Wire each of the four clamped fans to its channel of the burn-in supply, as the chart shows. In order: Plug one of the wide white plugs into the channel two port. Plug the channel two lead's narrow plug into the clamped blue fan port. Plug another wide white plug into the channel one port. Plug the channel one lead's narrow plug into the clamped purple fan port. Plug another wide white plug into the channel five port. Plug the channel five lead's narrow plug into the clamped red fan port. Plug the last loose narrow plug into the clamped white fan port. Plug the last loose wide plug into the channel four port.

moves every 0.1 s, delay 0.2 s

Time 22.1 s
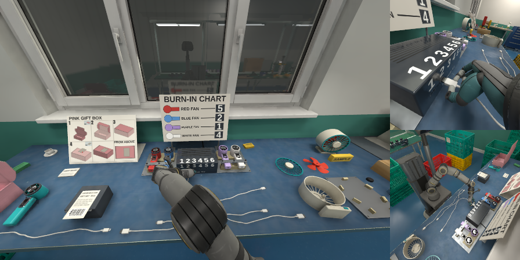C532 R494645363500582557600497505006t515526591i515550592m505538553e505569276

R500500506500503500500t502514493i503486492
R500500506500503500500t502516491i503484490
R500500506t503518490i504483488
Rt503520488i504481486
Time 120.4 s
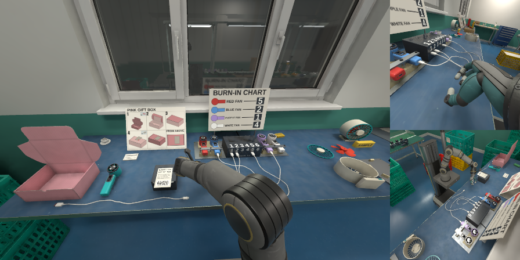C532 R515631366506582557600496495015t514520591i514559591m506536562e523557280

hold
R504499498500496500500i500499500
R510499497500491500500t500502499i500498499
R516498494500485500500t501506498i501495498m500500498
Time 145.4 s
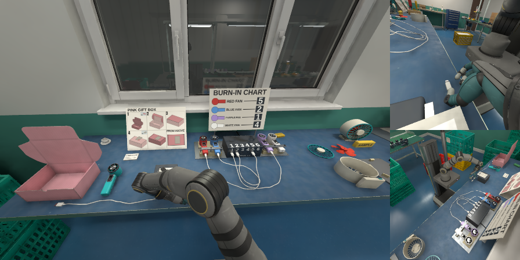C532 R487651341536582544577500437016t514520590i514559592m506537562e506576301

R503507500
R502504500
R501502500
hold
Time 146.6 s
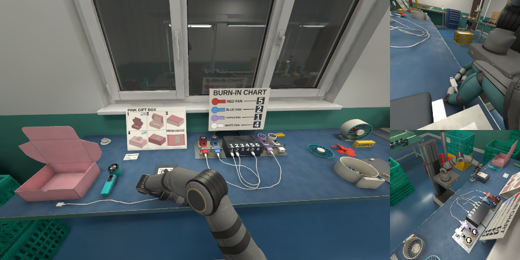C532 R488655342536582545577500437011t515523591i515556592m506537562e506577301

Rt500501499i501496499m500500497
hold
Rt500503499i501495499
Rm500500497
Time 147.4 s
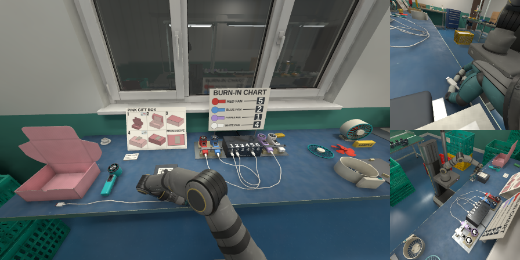C532 R488655342536582544577500437006t515525589i515550590m506537557e506577301

Rt500503500
Ri501497499
Rt500503499
Rt500504499
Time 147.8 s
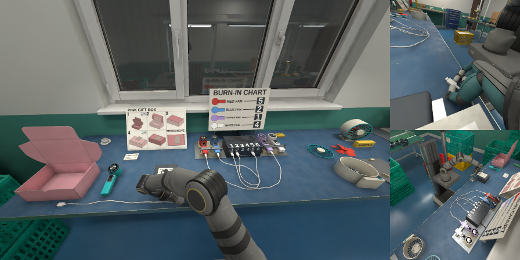C532 R488655342536582544577500437004t515526590i515549591m506537555e506577302

hold
hold
Rt500505499i500495498
Rt501510496i502490495
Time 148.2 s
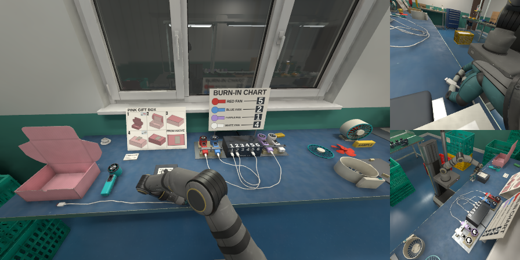C532 R488655342536582544577500437004t515527590i516549591m506537555e506577301

R501498500t502516492i503485491
R501494500t502517491i502485490m500501499
R503487501t502517491i501484489
R505479502t502514493i502487492m500501498
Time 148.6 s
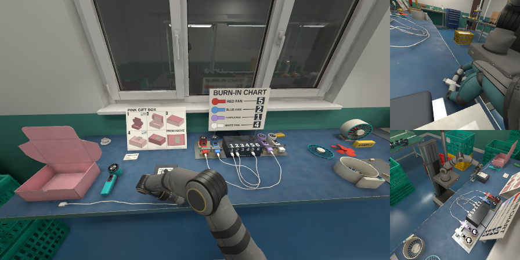C532 R488654342536582544577500437002t515528590i516548591m506537554e506577301

R507471502t501509496i501491495
R508465502t501508497i501492496
R507468502
R506476502t502508496
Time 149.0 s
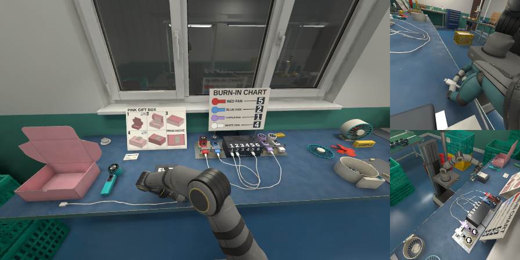C532 R489648342536582544577500437003t514528590i515548592m506538553e509573299

R503487501
R502494501
hold
hold
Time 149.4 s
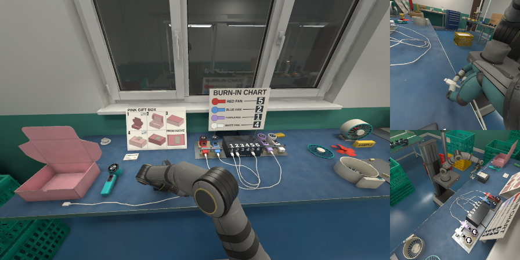C532 R491640343536582544577500437003t515528590i515548592m506538552e511570297

hold
hold
B501493500
B502481500
B504466500
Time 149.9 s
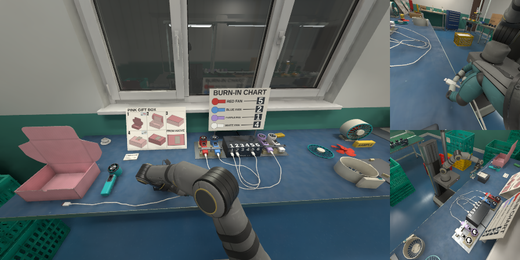C532 R491640343536582544577500437003t515528590i515548592m506538552e511570297

B506453499
B508443499
B509437499
B509435500
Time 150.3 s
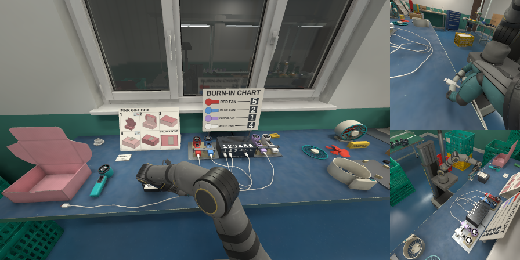C531 R499638344536582545578500438003t515528590i515548592m506538552e520568299

B508436500
B507440500
B507447499
B506459499
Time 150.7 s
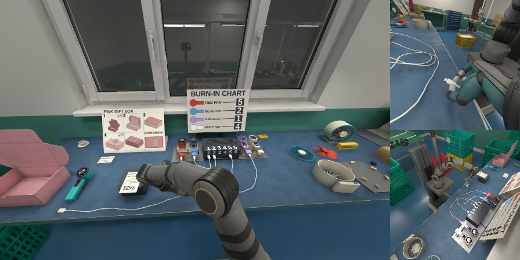C532 R499640343536582545578500438003t515528590i515548592m506538552e519571298

B504472500
hold
hold
hold
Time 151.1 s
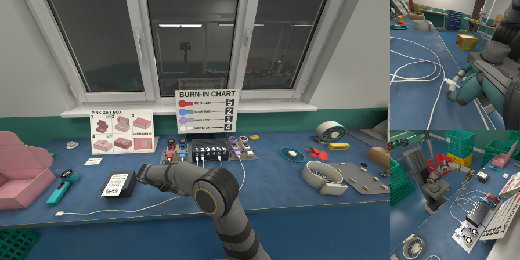C532 R497644343535582545579500438003t515528590i515548592m506538552e517574298

hold
hold
R512496505500497500500
R525492510500494500500
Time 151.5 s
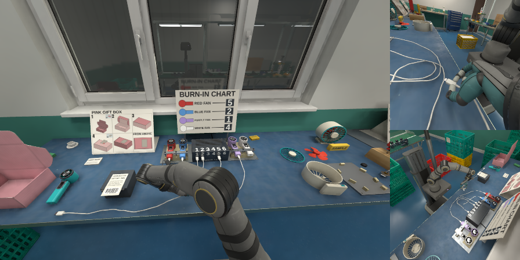C532 R496644343535582545579500438003t515528590i515548592m506538552e517574298

R543487517500491500500
R554484522500488500500
R562484525500486500500
R565485526500485500500t501510496i502490494
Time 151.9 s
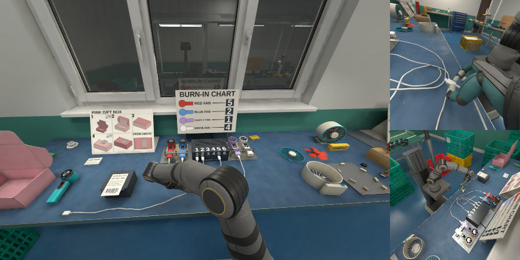C532 R507641348531582548584500445003t515528590i515548592m506538552e523569294

R566487525500485500500t501512495i502489493
R566490525500485500500t502514493i503487491
R567493525500485500500t502515492i502486490
R567495525500485500500t503516491i501484489
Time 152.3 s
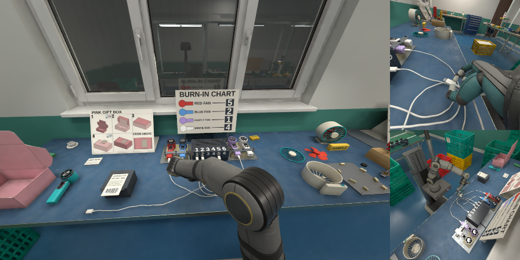C532 R528636357522582553592500461002t515528590i518548592m506538552e533562286

R567497525500486500500t503517490i503483488
R567498525500485500500
R567500526500485500500
R568502526501485500500
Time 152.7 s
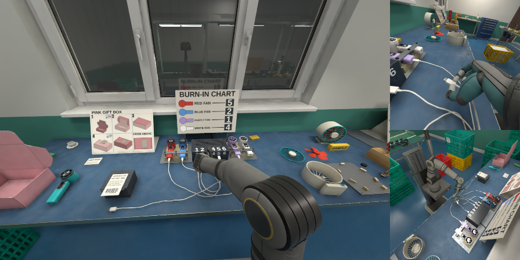C532 R550635366513582555597500477002t516528591i515548591m506538552e539559280

R567504527501485500500
R567508527501485500500
R565512528500485499500
R562516529501486500500
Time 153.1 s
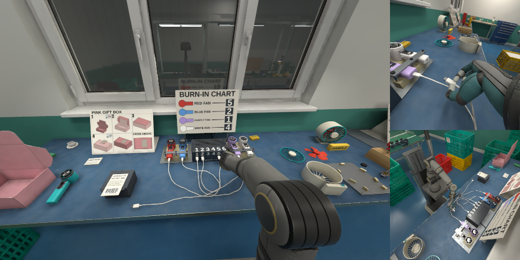C532 R572636375503582557600501494002t516528591i515547591m506538552e544559280

R552517525501488500500
R541516521501490500500
R527511514501493500500
R517507510
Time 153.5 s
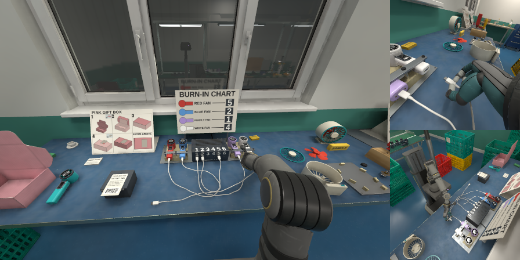C532 R589642383495582557600500509002t516528590i515547591m506538552e550562288

R509503506500498500500t501515491i503486490
R505502504500499500500t500511494i502490493
Rt500507497i502493496
hold
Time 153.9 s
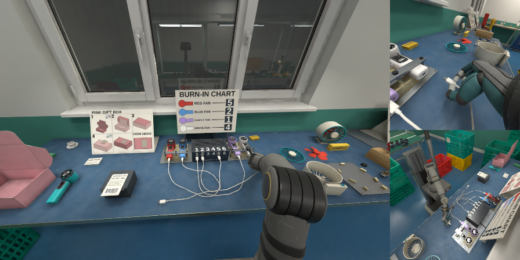C532 R594644386492582557599500513002t516528590i516547591m506538552e552564291

hold
Rt501508496
hold
hold
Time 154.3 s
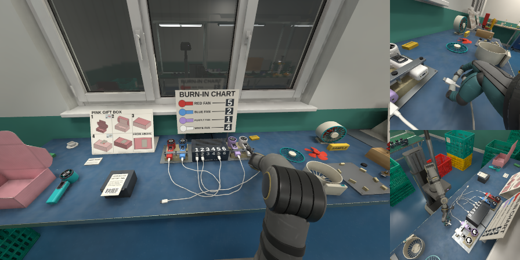C532 R594644386492582557599500513002t515528590i517548592m506538552e552564291

R500503508495502498500t501510495i500491494
R499506516490504497500i500490494
R497509525486506496500
R496509529484506496500
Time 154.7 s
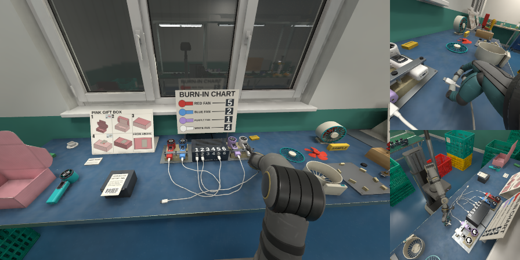C532 R594645388495584553599499511002t515528590i517548591m506538552e552566294

R496507526488504497500t502511494i501489493
R497504521t502514493i501487492
R498501514t502516491i502486490
R499500509i503486491
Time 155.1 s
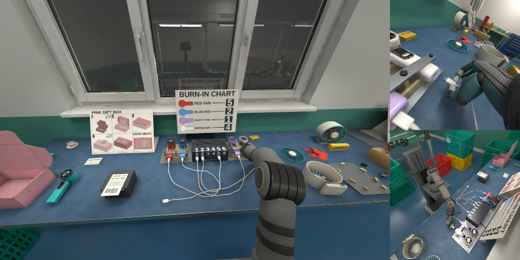C532 R593648396501592540600497506002t516528590i515548591m506538552e554573303

R500500505t502511495i502490494
Rt501510495
hold
Ri502491494
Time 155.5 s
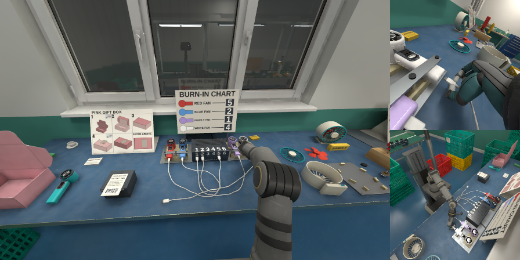C532 R593648398501592540600496506002t516528591i515548591m506538552e555574305

hold
hold
hold
hold
